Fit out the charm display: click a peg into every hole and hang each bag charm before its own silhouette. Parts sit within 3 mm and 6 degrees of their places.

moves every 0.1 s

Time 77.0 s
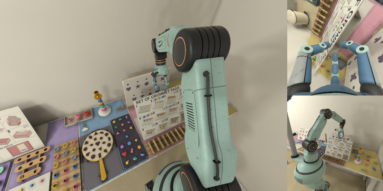C547 R531621379514594469460534585031t500477646i520512646m480512646e536534318 E475547

hold
hold
hold
R501505497t500502499i498498499m503499499
R502511495t500505498i493496497m507496497
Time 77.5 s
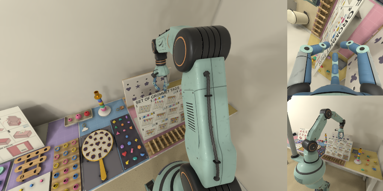C547 R532623378514594469460534585029t500477646i520511646m481511646e536534317 E475547

R503516492t500502499i498499499m502499499
R503519491t500504499i494497498m506497498
R503517491t500497502i503502502m497502502
R502512493t500501500i498499500m502499500
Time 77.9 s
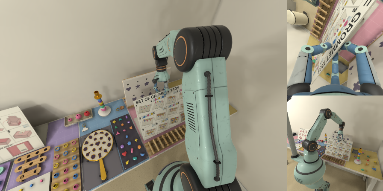C547 R533630375514594469460534585023t500479646i516510645m484510645e536533317 E475547

R501507496t500497501i503502502m497502502
Rt500499501i502501501m497501501
Rm497501501
Rt500504501i497498501m503498501
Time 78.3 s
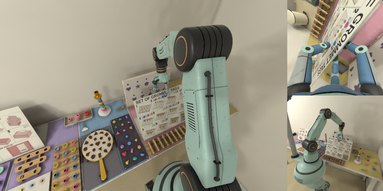C547 R533631374514594469460534585027t500478647i518511646m481511646e536533317 E475547

Rt500505500
Rt500506500
Rt500506500i495497500m505497500
Rt500505500i495497500m505497500
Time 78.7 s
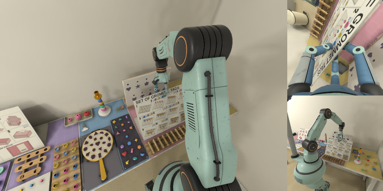C547 R533631374514594469460534585014t500485647i513508647m486508647e536533317 E475547

Rt500506500i495497500m505497500
Rt500506500i495497500m505497500
Rt500506499i494497499m506497499
Rt500500499i494496499m506496499
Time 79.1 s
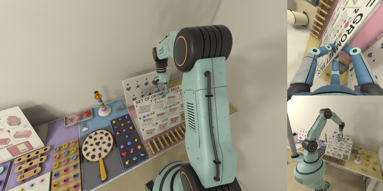C547 R533631374514594469460534585005t500490647i509506648m491506648e536533317 E475547

Rt500503498i497498498m503498498
Rt500507497i493495495m507495495
Rt500512495i489492492m511492492
Rt500513494i486491491m514491491
Ri487491491
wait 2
